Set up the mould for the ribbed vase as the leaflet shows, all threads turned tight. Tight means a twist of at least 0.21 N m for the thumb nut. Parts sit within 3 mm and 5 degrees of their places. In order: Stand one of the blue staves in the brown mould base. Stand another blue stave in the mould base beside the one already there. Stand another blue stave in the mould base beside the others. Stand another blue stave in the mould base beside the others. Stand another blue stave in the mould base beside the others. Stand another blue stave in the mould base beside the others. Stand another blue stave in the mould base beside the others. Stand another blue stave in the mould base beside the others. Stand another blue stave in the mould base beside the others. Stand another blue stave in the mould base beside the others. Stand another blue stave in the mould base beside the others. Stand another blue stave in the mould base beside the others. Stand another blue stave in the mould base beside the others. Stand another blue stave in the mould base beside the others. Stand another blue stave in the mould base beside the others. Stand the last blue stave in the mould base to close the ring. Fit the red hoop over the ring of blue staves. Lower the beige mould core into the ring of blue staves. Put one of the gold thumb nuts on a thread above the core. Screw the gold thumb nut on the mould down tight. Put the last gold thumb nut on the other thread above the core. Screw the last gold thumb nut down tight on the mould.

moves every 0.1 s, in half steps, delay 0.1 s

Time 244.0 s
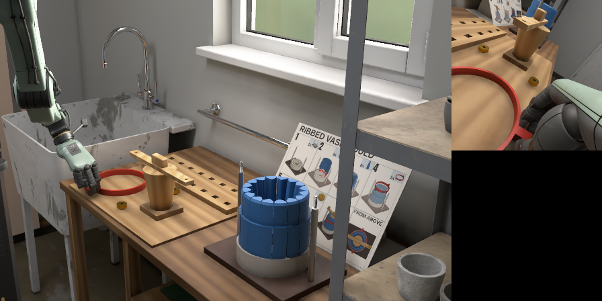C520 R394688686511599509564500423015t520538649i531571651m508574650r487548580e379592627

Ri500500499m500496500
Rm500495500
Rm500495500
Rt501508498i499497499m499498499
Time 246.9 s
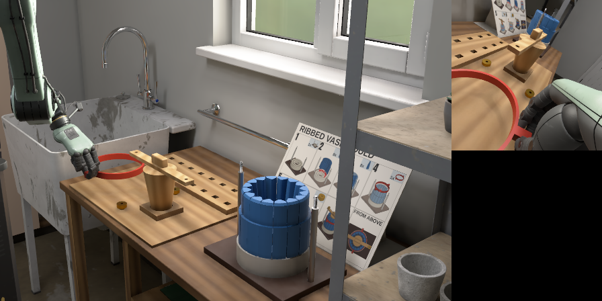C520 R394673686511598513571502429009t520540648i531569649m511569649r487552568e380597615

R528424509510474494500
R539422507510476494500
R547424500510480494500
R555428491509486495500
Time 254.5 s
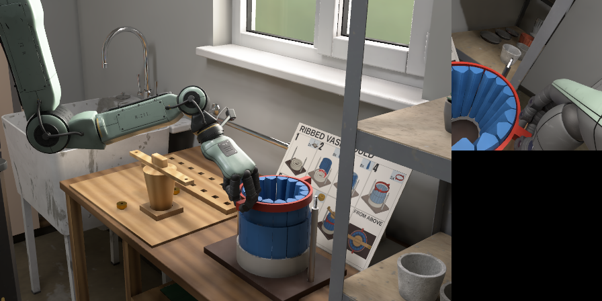C520 R515643566509599505566498425009t521540648i533568649m510569649r487552568e402603581

R497508506499510503500
R482508525499530505500
R479508531499536505500
R490508518i495482492m496482490
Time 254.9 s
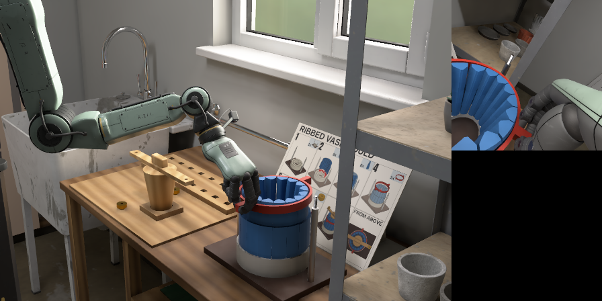C520 R514645568507600504559499419009t521540648i533568649m511569649r487552568e404603581

R506510494499492505500
R516510476499472505500
R521510473499464503500t505538483m499484491
R512510486
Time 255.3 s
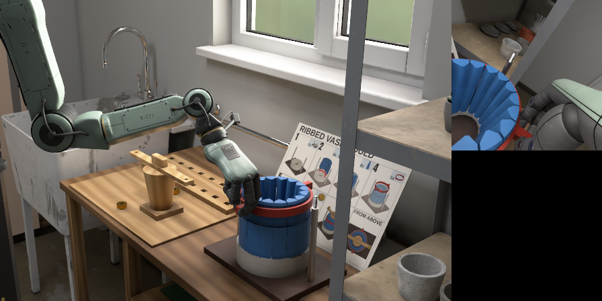C520 R515647566504600504565500424009t521540648i532568649m507568649r487552568e405602581

R493508509501510502500
R482508525500530500500
R480508528498536501500
R489508516
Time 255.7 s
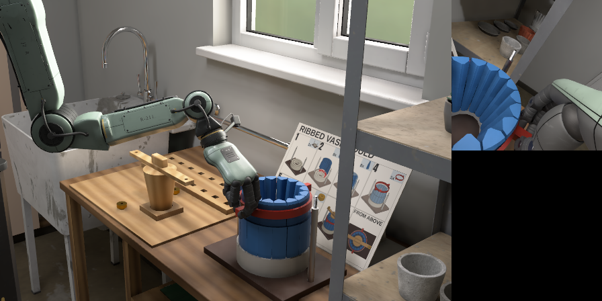C520 R514648568505600504558500419009t521540648i532568649m509569649r487552568e405602581

R506508494499490503500
R516508476501470502500
R521508473500464500500
R515508486
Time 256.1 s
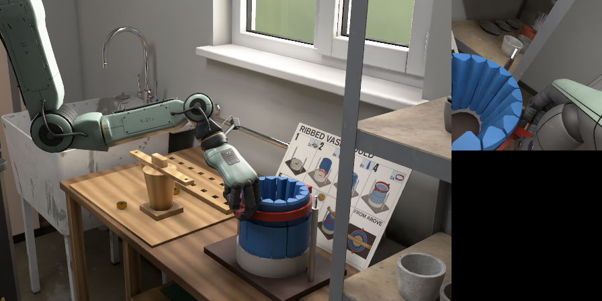C520 R515649566504600504565500424009t521540648i532568649m509568649r487552568e405602581

R495510508501508502500
R482508525501530502500
R478508529498536501500
R489508516
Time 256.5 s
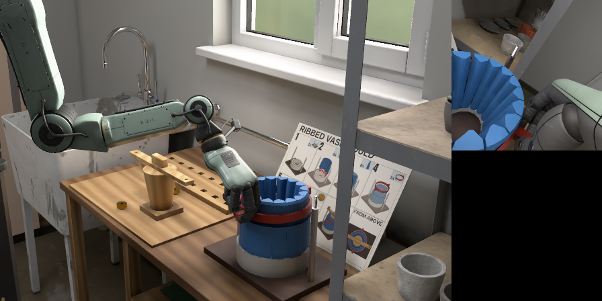C520 R514651568505600504558501419009t521540648i532568649m509569649r487552568e404602581

R505508492498490501500
R512506481498478501500
hold
hold
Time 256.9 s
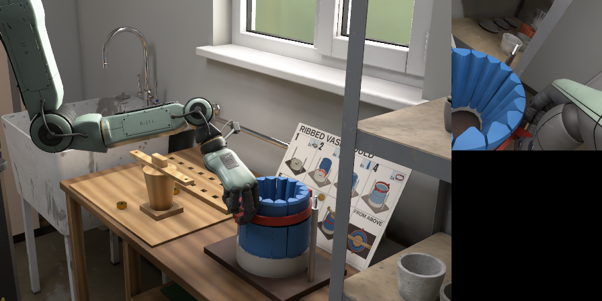C520 R514652567505600503561500421009t521540648i532568649m509569649r487552568e404603581

hold
hold
hold
R513502490500482504500
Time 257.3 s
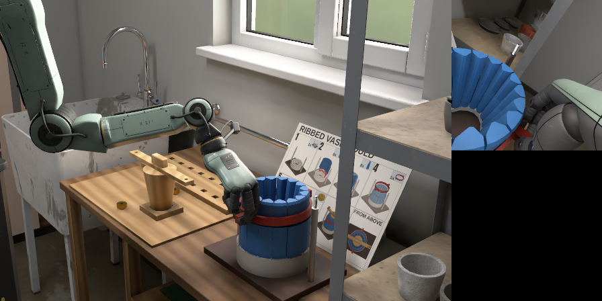C520 R514652567505600503561500421009t521540648i532568649m509568649r487552568e404603581

R519502482500472504500
R507502496500494504500
R489502516500520504500
R480502526499532503500
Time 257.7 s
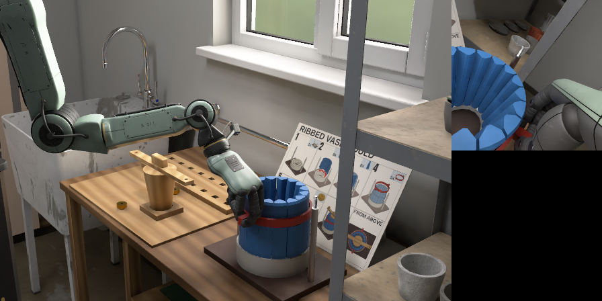C520 R516652566502600505566502425009t521540648i532568649m509569649r487552568e405602580

R482502525498530504500
R498502504499504505500
R511502484500478504500
R511502484500480504500
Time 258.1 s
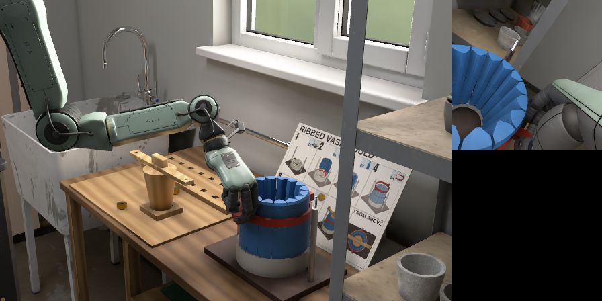C520 R514653568500600504558503418009t521540648i532568649m509568649r487552568e407602582

R506502494
Rt503538483i495481492m498484492
hold
hold
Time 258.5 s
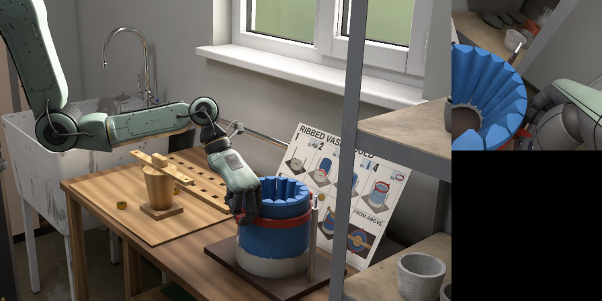C520 R515653567499600504562504422009t521540648i532568649m508568649r487552568e407602581

R498502501
R497502502
R498502504
hold
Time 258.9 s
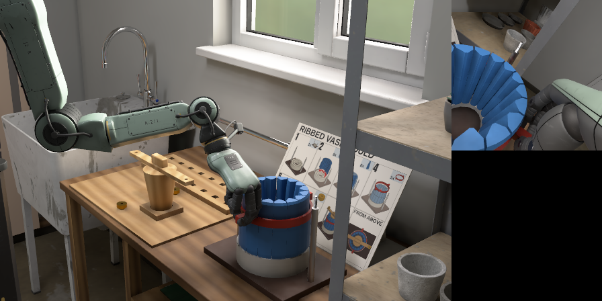C520 R515653567499600504562504422009t521540648i532568649m508568649r487552568e407602581

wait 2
Rt501529489i496485494m499488494
R500500500t500510497i498495498m500496498
Rt500499500i500501500m500501500
hold
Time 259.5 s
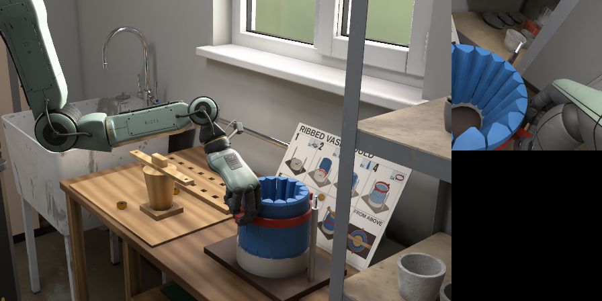C520 R514652567499600504562504422010t521539648i532568649m508568649r487552568e407602581

Ri501501500m500501500
Rt500500499i500501500m500501500
R500500500t500498499i500503500m500503500
R500498500t499495500i500508500m500508500r500498503
R495488496t499492500i499513500m500511500r500499506
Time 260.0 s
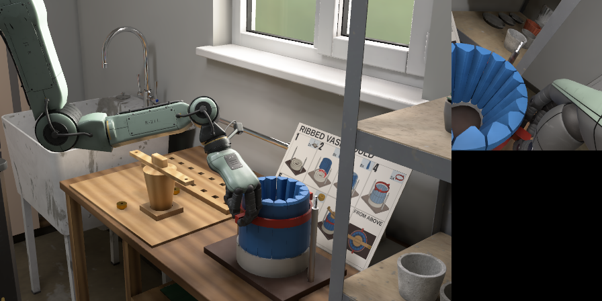C520 R514653567499600504562504422015t521536648i532571649m508571649r487552568e407602581

R490476492t499491501i499514501m500512501r500499506
R487470489t499492501i499510501m500510501r500499506
R485470490500498500500t499495500r500498505
R484470496500496500500m500503500r500498505
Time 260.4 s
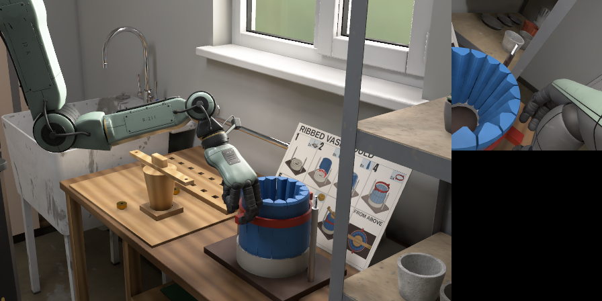C520 R512648566499600504563504422040t520527649i531586650m508584650r487550575e406602581

R478468506500492500500t500501500i500499500m500500499
R470474524501484502500t500498500i500502500m500503500
R463480543501476502500
R455484561501468502500
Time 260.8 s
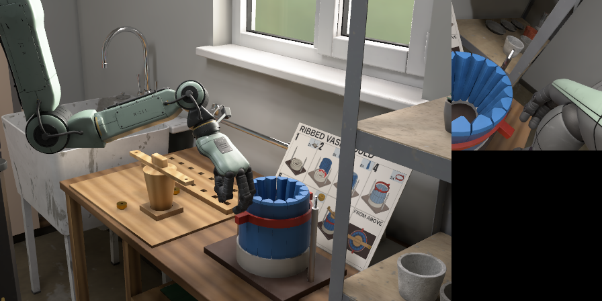C520 R508642568498600504568504427043t520525649i531587650m508587650r487548580e401603580

R450486576502460503500
R449490583502456503500
R449492586502456503500
R450494588502456503500
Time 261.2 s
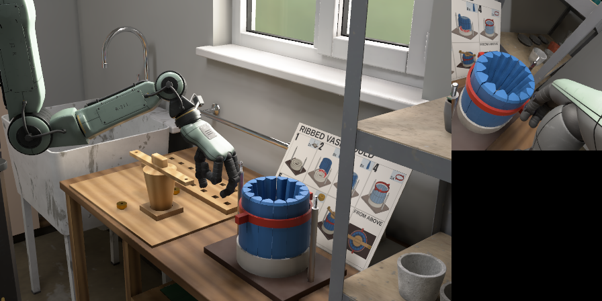C520 R497638583496600503586505449048t519523649i531589650m508590650r487548580e389604580

R448494589503456505500
R448494589503456505500
R448494589502456503500
R448496589502456503500
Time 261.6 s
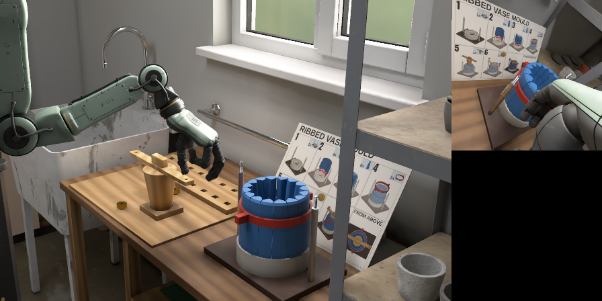C520 R486637603492600501598508480048t519523649i531589650m508590650r487548580e382604578

R450494588502456503500
R450494588502456503500
R449494590503456505500
R447496591501456506500
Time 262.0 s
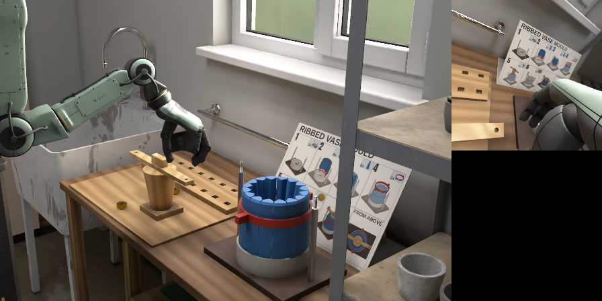C520 R474635622491600498599509513048t519523649i531589650m508590650r487548580e379603575

R448496589500456504500
R450496585500458504500
R454498580500462504500
R462504569501466502500
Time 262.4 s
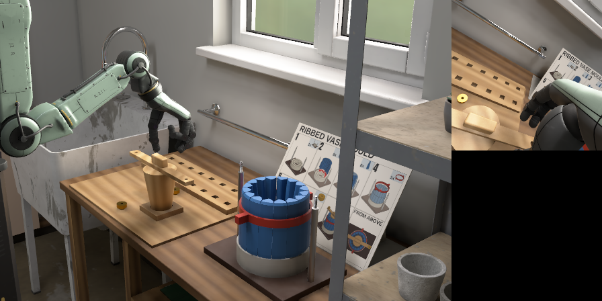C520 R463634641489599494589512545048t519523649i531589650m508590650r487548580e383604575

R470510555501474502500
R480516537502484503500
R491518519501490502500
R497512506
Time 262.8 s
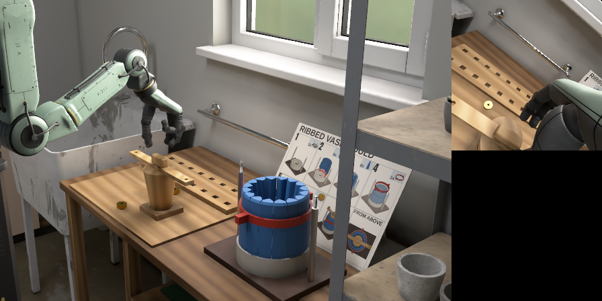C520 R456636653490599491578514561048t520523649i531589650m508590650r487548580e386604577

hold
hold
R499518503501500502500
R500536504
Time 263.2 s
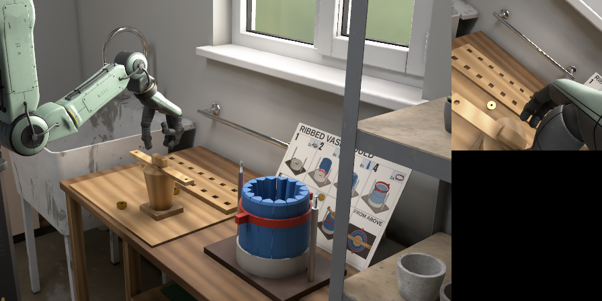C520 R456638654490599491577514563048t520523649i531589650m508590650r487548580e386604577

R500544504
R499542503
R500536500
R500528500
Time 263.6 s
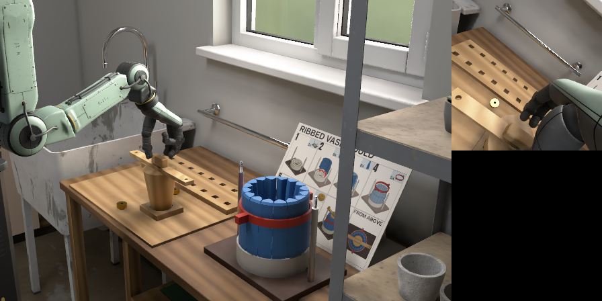C520 R456646655489599491576514563048t520523649i531589650m508590650r487548580e385604576

R500516500
hold
hold
Rt500502500i499498500m500498500
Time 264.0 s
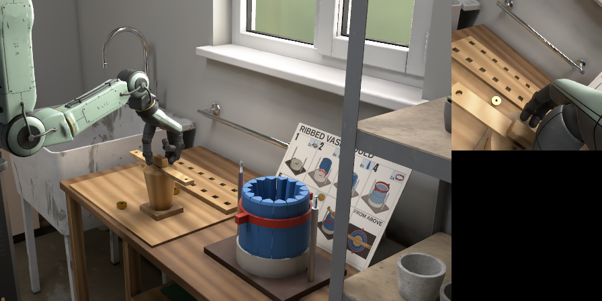C520 R456650655489599491576514563048t520523649i531589650m508590650r487548580e384604575

Rt500505500i499495500m500494500
Rt500505500i500495500
Rt500504500i500495500m500494500
Rt500504500i500495500m500494500
Ri500495500m500494500
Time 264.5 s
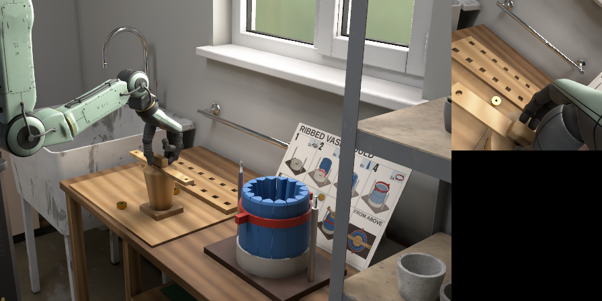C520 R456650655489599491576514563037t520528649i531584650m508584650r487548580e384604575

Rt500504500i500495500m500494500
Rt500504500i500495500m500494500
Rt500504500i500495500m500494500
Rt500504500i500495500m500499499
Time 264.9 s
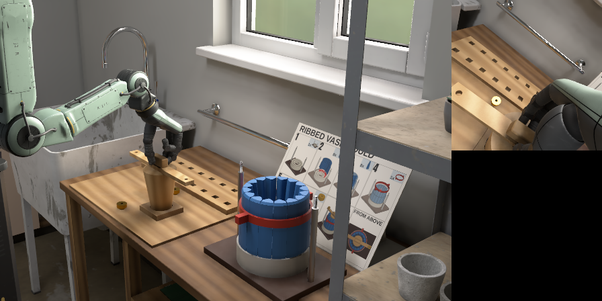C520 R456650655489599491576514563026t520532649i531578650m508576650r487548580e384604575

Rt500505500i500495500m500500499
Rt499500500i500495500
Rt500508498i499496498m500494498r500500499
Rt502517495i498492497m500490497r500500497
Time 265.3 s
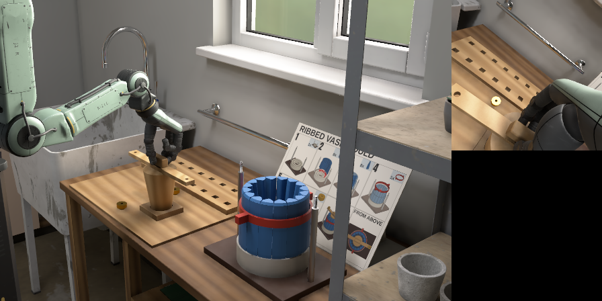C520 R456650655489599492576514563020t520535649i531574651m508575650r487548580e384604575

Rt503526491i498489495m499487495r500500496
Rt503524492r500500496
R499500498t502524492i498488496m499488495r500500497
Rr500500497
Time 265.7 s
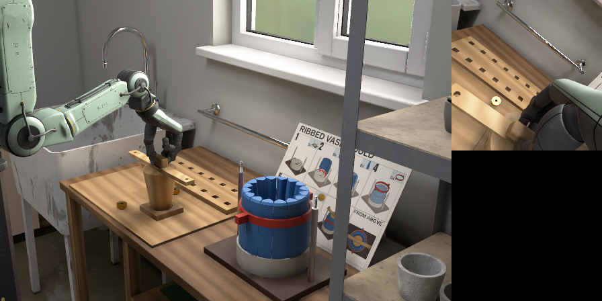C520 R456650655489599492576514563017t520537648i530573649m508573649r487548576e384604575

Rr500500497
Rr500501497
R500492500r500501497
R500484500
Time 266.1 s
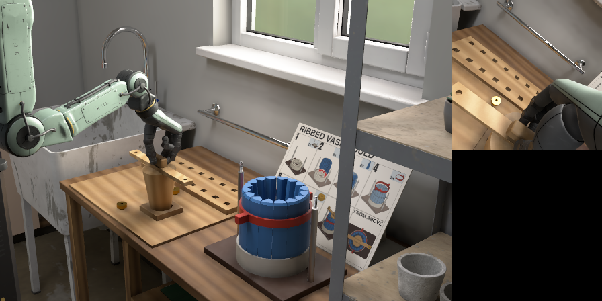C520 R456650655489599492576514563017t520537648i530573650m508573649r487549572e384604575

R501478502r500501497
R500478500
R500482500
Rr500502499
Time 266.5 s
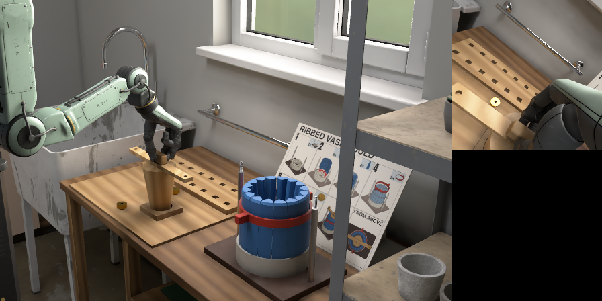C520 R456647655489599491576514563017t520537648i530573650m508573650r487550568e384604575

hold
hold
R500482500
R501468497
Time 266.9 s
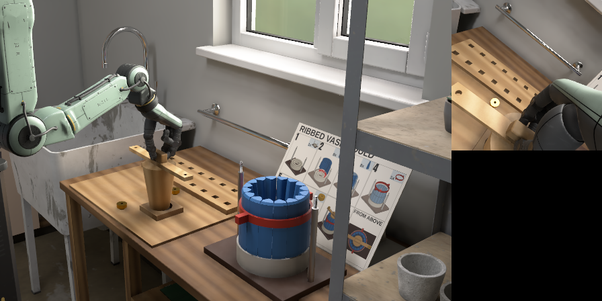C520 R456647655489599491576514563017t520537648i530573650m508573650r487552567e384604576

R508460490
R517458481
R527456468499502498500
R537452453
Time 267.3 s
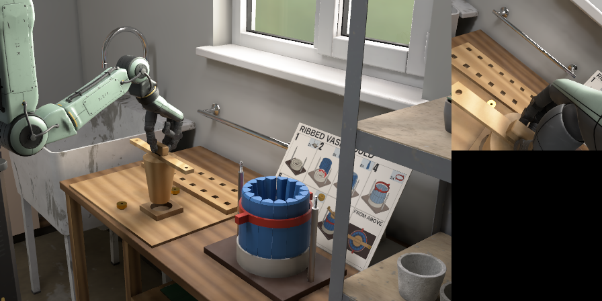C520 R457639653489599492576514563017t520537648i530573650m508573650r487552567e385604577

R544448441499502498500
R550444436501502497500
R552444435500502496500
R554444434498502497500
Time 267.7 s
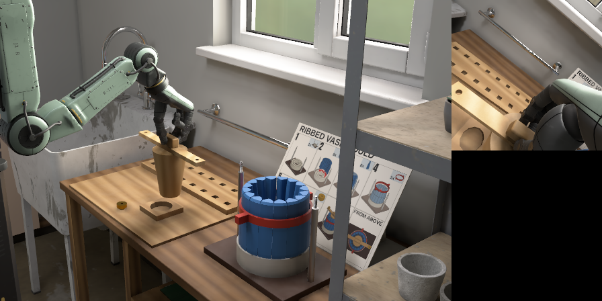C520 R467629641491599492578512562017t520537648i530573650m508573650r487552567e387604579

R555444435498502497500t500523493m500487495
R556446434498502497500
R556446434496502498500
R556446434498502497500
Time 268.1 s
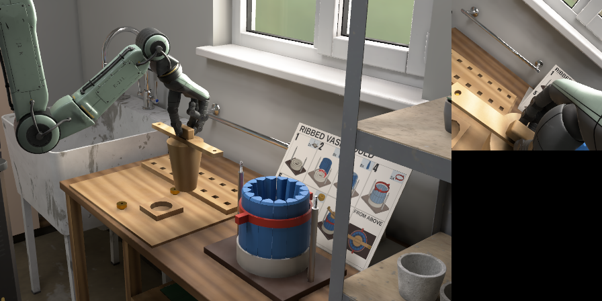C520 R479617626494600492579510561017t520537648i530573650m509573650r487552567e394604582

R560446437498502497500
R563448437498502497500
R564450439499502498500
R568454442499502498500
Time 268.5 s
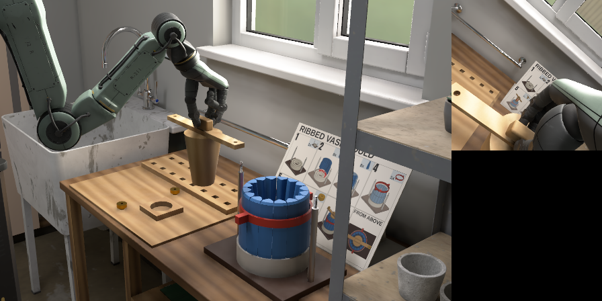C520 R492606611496600492580508560016t520537649i530573650m509573650r487552567e408602583

R573458443
R577462445
R582470450500500500500
R585478452499500503500
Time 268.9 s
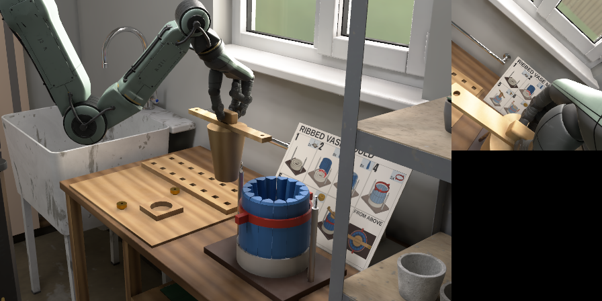C520 R508598598496600492580508559016t520537649i530573650m509573650r487552567e426596580

R586492456500498504500
R583506460500498504500
R571522467499498505500
R556534476499498505500
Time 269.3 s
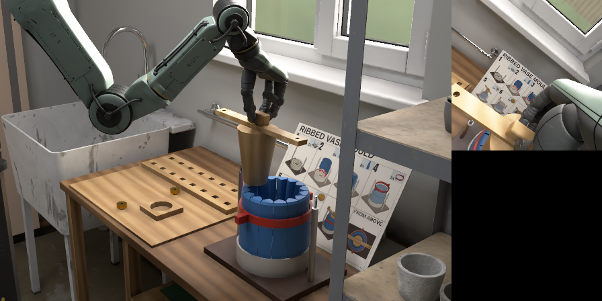C520 R527596588492599492579511560016t520537649i530573650m509573650r487552567e442588576

R534544487499498503500t502523492i499488496m498486493
R515552494
R502556499
R497556502
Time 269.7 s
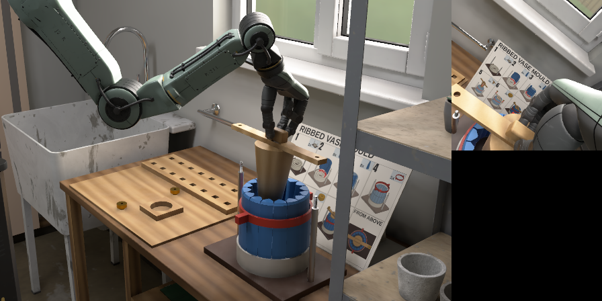C520 R536606584488599492578514561016t520537649i530572650m508573650r487552567e446586574

R498554504
R499548503
R498538501
R498526501
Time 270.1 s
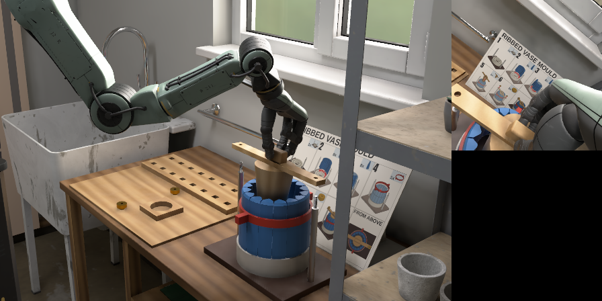C520 R536619584489599492578514561016t520537649i530572650m507573650r487552567e441589574

R498510501
hold
hold
hold
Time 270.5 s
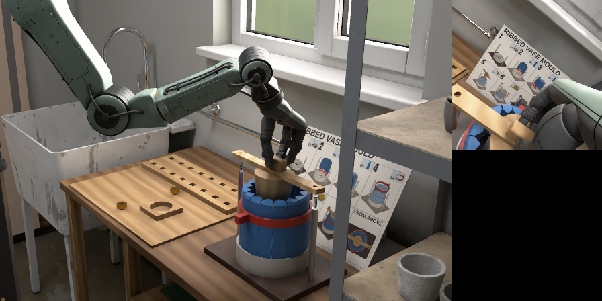C520 R536623584489599492578514561016t520537649i530572650m507572650r487552567e440590575

hold
hold
hold
hold
R498498501502500499500
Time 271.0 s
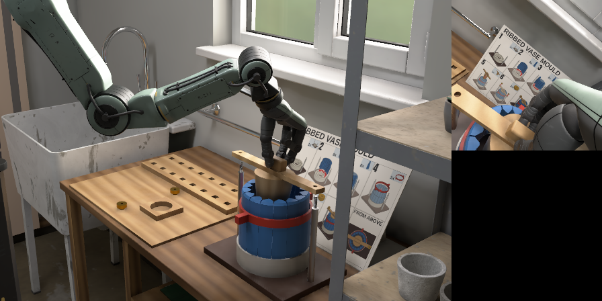C520 R535623584489599492578514561016t520537649i530572650m507572650r487552567e440590575

hold
R500498500501500497500
R500498500502500496500
R498500501
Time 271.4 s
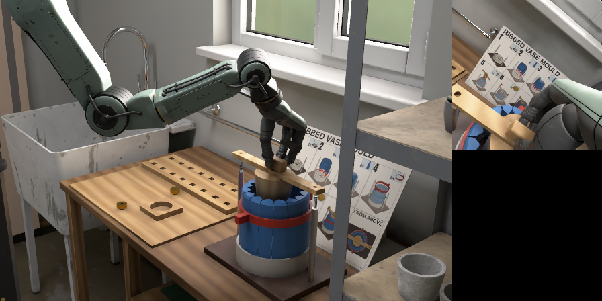C520 R536623584491599493578512561016t520537649i530572650m507572650r487552567e439590574

R500500500502500499500
hold
R500498500501500497500
R498498501
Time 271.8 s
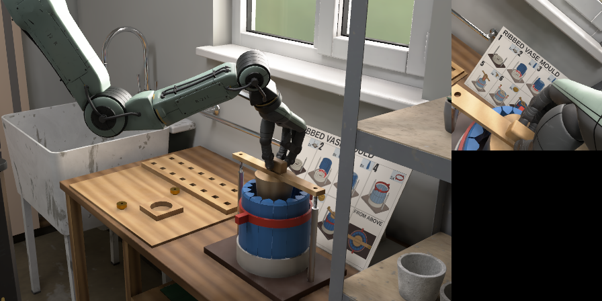C520 R536624585492599494578510561016t520537649i530572650m507572650r487552567e438590574

R498498501503498498500
R498498501
R500500500502500499500
hold
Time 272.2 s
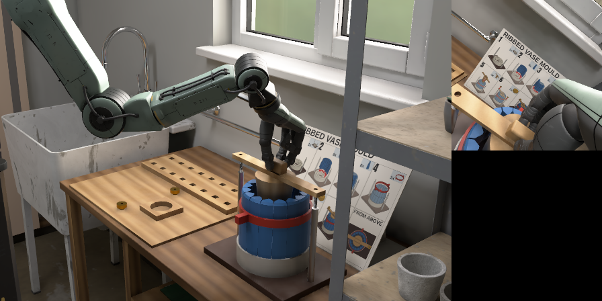C520 R536625585493600496578508562016t520537649i530572650m507572650r487552567e438591574

hold
hold
R498496501501500497500
hold
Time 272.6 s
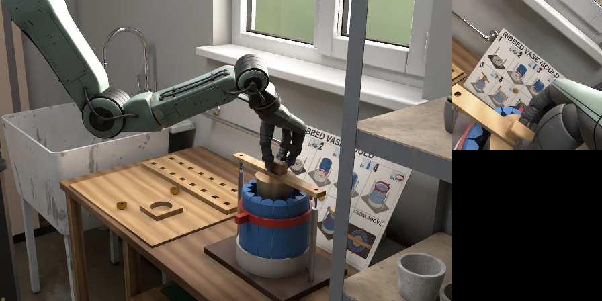C520 R536625585494600496578507562016t520537649i530572650m507572650r487552567e437591574

R497498499
hold
R500500500
R500502500
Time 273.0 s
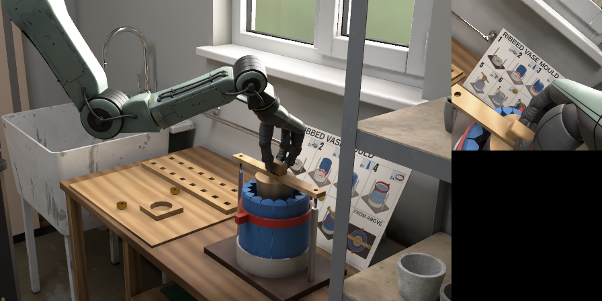C520 R536626585495600496578507562016t520537649i530572650m507572650r487552567e437591574

R498502501
R498504501
R498506501
R500506500
